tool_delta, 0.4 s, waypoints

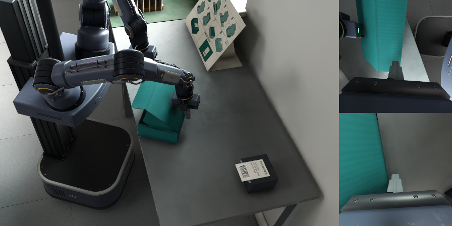R 137 1236 991, 19 98 -6, 94 -20 -27, 0. L -47 1104 1128, 20 98 -5, -94 21 27, 0. Base. Camera 2037, 3 78 63, 100 -4 0

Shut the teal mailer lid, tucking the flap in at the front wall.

R499499502499500500501 L561499503500500500500 B500500500
